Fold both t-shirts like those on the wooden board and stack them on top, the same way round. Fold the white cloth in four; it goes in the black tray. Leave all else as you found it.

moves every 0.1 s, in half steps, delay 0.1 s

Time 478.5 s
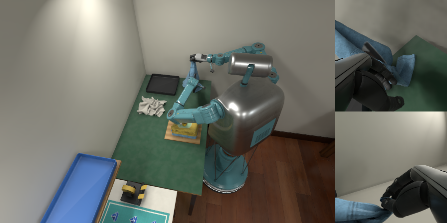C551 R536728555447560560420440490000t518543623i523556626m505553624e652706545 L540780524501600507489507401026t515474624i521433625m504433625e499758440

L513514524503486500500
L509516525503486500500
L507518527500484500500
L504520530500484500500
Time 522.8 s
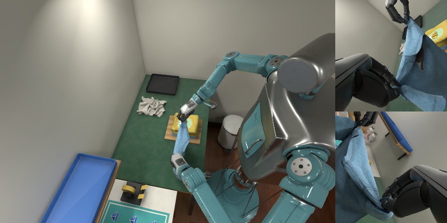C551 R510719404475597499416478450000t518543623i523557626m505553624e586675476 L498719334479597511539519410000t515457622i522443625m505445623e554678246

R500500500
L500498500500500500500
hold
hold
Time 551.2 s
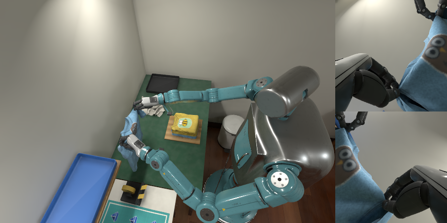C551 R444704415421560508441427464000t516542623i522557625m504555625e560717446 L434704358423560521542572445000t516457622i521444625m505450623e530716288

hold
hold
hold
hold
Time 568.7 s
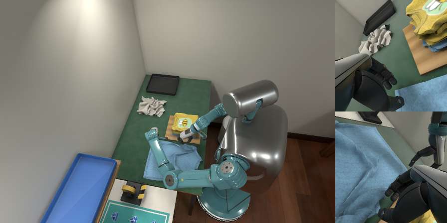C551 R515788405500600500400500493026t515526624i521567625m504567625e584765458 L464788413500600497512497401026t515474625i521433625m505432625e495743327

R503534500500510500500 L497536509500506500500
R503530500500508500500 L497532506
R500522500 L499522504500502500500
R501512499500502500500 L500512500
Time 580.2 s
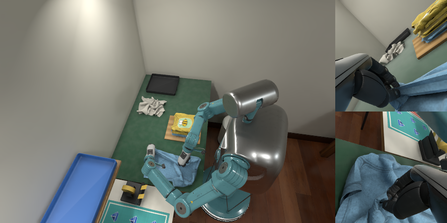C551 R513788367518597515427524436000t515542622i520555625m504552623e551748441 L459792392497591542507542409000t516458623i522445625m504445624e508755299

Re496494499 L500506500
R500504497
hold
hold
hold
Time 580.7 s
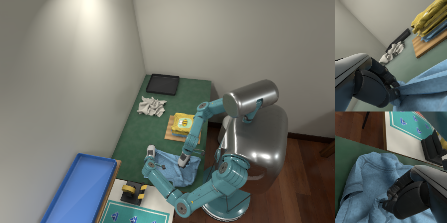C551 R513790366518597516427524436000t515542622i520555625m504552623e550747441 L459793392497590543507543410000t516458623i522445625m504445624e509756299

hold
R501492507499502501500e499494513 L500492506497500500500
R503484514497506503500e496486524 L500484508494500500500
R503474525496510504500e493478535 L501476513492500500500
R504470530496512504500e499482538 L502474516489500500500
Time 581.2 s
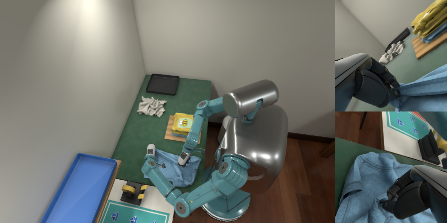C551 R513788368517598514425522438000t515542622i520555625m504552623e550745443 L459791393497592540507540409000t516458623i522445625m504445624e508755299

R504472533496512504500 L502476518487500499500
R504476533496512504500 L502478518487500499500
R503480531499514504500 L503484520489500500500
R503484531500514506500 L502490518490500501500
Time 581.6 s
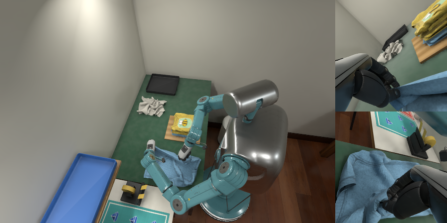C551 R514783374515598509419517444000t515542622i521555625m504552623e551743451 L459786396498595532507532406000t516458623i522445625m504445624e504752302

R504488533501514507500 L503494517492500500500
R504490533504514507500 L502494518493500499500
R504490533504514507500 L503496520493500499500
R504492533504516507500 L503496520492500500500
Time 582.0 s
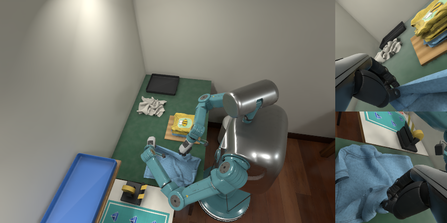C551 R515780381511599510413514453000t515542622i521555625m504552623e553743456 L460785400498597526507526404000t516458623i522445625m504445624e501750305

R506494531503516506500 L504498518492500500500
R506494531503514506500 L503498517492500500500
R504494530504514507500 L503498517493500499500
R504498533504516507500 L502498518493500499500
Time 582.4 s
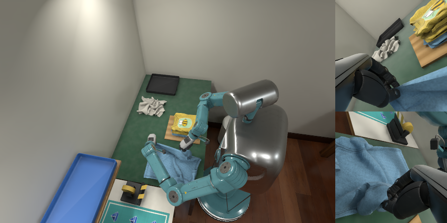C551 R516778388507599511407510464000t515542622i521555625m504552623e556743460 L461785404498598520507520402000t516458623i522445625m504445624e499749310

R506500531506516506500 L503500517492500500500
R506502531506514506500 L503502517493500501500
R504506533506514506500 L503504517494500500500
R506508531507514507500 L503508517493500499500
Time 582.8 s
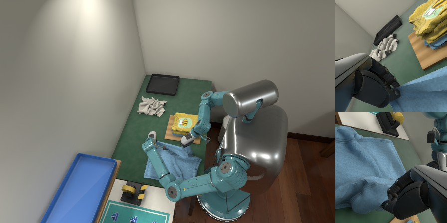C551 R517779395504599513404507474000t515542622i521555625m504552623e558744463 L461785407498599515508515401000t516458623i522446625m504445624e498747315

R504510533507514507500 L503508517493500499500
R504512530506514506500e513500515 L503510514494500500500
R506514531506514506500 L504512516494500500500
R506514531507514507500 L502512516493500499500
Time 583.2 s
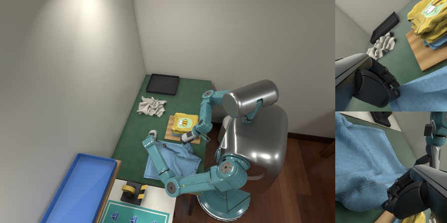C551 R518781401501598517401503485000t515542622i521555625m504552623e561745466 L462787410499599510508511401000t516458623i522446625m504445624e497747319

R504516530509514506500 L502512516493500499500
R504516530509514503500 L503512514494500500500
R503516525509512503500 L504512513496500501500
R503518523507510501500 L503510511496500501500
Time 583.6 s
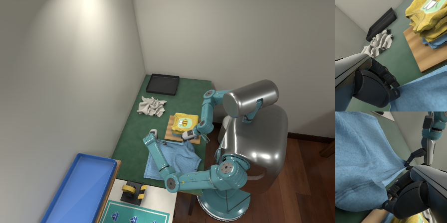C551 R518784408499597523400500495000t515542622i521555625m504552623e564746468 L462790413500600506508506400000t516458623i522446625m504445624e497746324

R503516517506508500500 L500510508
R501512513506506500500 L500508506497500500500
R501506507 L500504503
hold
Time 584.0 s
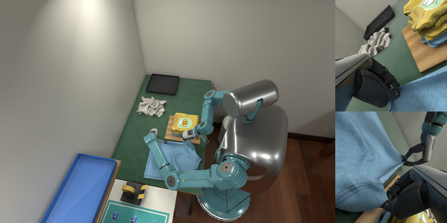C551 R519787411500596527400500500000t515542622i521555625m504552623e566747468 L463792415499600504508504400000t516458623i522446625m504445624e497746327

hold
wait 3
R499492493497498500500 L499492496503500500500
R498482484493494499500 L497486489
R496474476490490499500 L496480482506500500500
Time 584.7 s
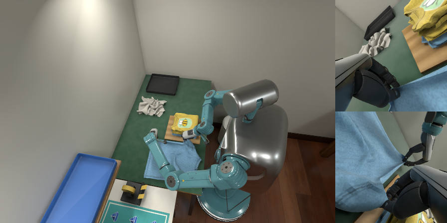C551 R519786410500597526400500499000t515542622i521555625m504552623e566747468 L462790414499600505508505400000t516458623i522446625m504445624e497746326

R496472470487488499500 L498478479508500500500
R496474467487486499500 L497482477510500499500
R496478465490484496500e484488496 L497486480508500500500
R494484466491484494500e480488492 L497488483507500501500
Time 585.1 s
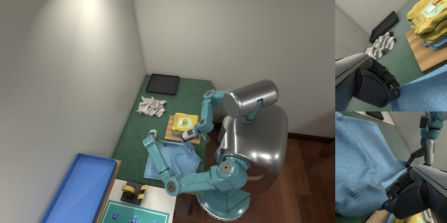C551 R518781404499598518401501490000t515542622i521555625m504552623e564746468 L462786410499599510508510401000t516458623i522446625m504445624e497746320

R493486468493484493500 L497490483506500500500
R494490466493482493500 L497492483506500500500
R494490466493482493500 L496494484506500500500
R493494468493484493500 L498496484506500500500
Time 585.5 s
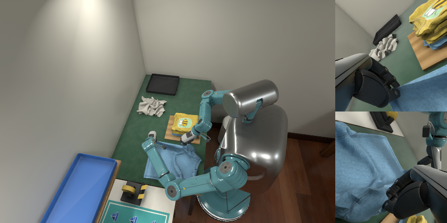C551 R517778397502599513403505477000t515542622i521555625m504552623e560744466 L461784407499599515508515401000t516458623i522446625m504445624e498747316

R493496468493484493500 L497498483506500500500
R494500466496482493500 L496502482506500500500
R493504465496482493500 L498502482506500500500e503500475
R493508465494484492500 L498504482506500500500
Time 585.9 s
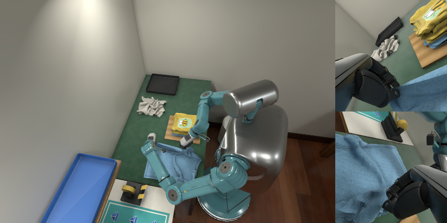C551 R516777389506599510407509465000t515542622i521555625m504552623e557743463 L461784403499598519508519402000t516458623i522446625m504445624e499748311

R494510466494484492500 L497506480506500500500
R496512465494482492500 L497508480506500500500
R496514465497482492500 L497508480507500501500
R494516466500482492500 L497510480508500500500
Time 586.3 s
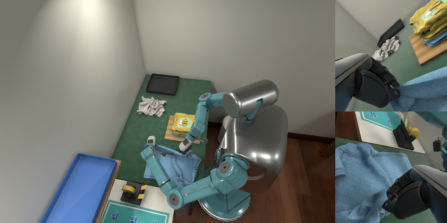C551 R515780382512599507413514453000t515542622i521555625m504552623e554743458 L460785399498597523508523403000t516458623i522446625m504445624e500748306

R494520466501482493500 L496512479508500500500
R494524466504484493500 L497518480508500500500
R496526467504484493500 L498520482508500500500
R497528472503486494500 L500524483507500501500
